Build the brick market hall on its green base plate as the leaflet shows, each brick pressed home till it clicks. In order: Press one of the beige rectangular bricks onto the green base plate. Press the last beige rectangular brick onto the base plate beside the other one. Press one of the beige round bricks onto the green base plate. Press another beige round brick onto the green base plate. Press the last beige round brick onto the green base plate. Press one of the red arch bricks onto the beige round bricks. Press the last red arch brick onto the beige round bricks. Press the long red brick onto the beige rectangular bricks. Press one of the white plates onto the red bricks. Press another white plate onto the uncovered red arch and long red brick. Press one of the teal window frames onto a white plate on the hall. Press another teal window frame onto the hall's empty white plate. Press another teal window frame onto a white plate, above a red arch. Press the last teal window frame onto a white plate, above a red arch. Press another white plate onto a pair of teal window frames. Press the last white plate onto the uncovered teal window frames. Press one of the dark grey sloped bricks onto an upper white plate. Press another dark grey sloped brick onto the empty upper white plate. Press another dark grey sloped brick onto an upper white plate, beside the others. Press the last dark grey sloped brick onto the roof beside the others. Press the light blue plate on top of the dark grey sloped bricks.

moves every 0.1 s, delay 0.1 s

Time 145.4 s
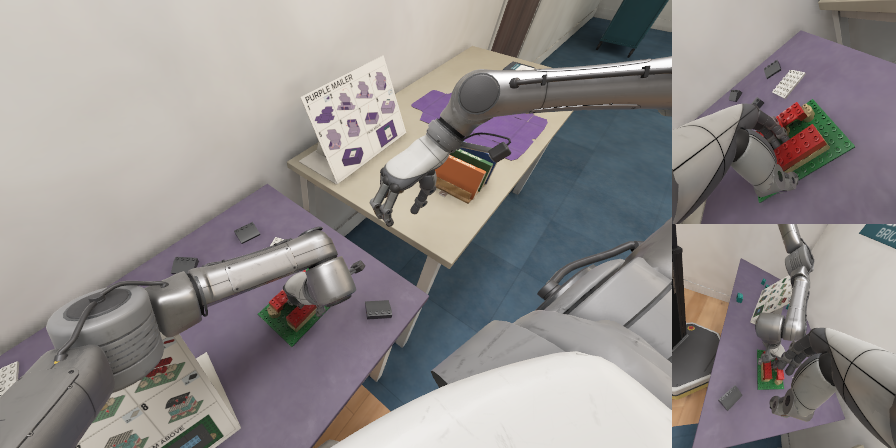C548 R532612358501600498405501467042t514521634i526580636m507580636r489543571e623534324 L484682344508599492576488436044t514479634i526419635m506417635r489456569e430596289

L502483498m500501501
L505484495500500499500m500504500r500500501
L510489490i500501500m500504500
L511494489500500499500e504504499
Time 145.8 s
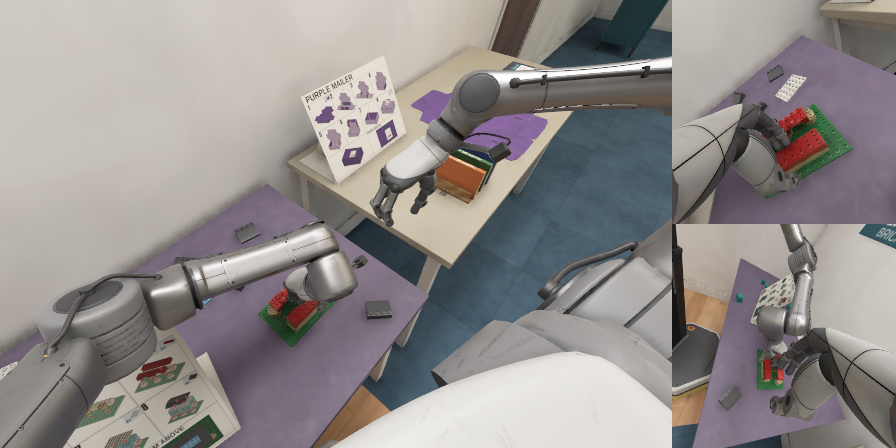C548 R532612358501600498405501467042t514521634i526580636m507580636r489543571e623534324 L485676343509599492576488436044t514479634i525420635m506418636r490456571e428593290

L511496490
L507499492499500499500m500501500
L503502496
L501506498
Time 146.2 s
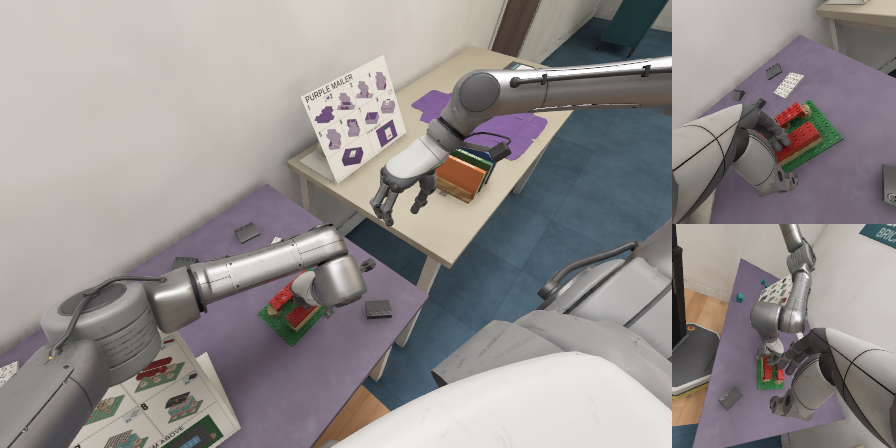C548 R532612358501600498405501467042t514521634i526580636m507580636r489543571e623534324 L489675340510599491576486436042t514479634i525421635m506420636r490456571e429594290

L500509499
L499511498
L499514498i501497501
L499515499i501494501m501496501
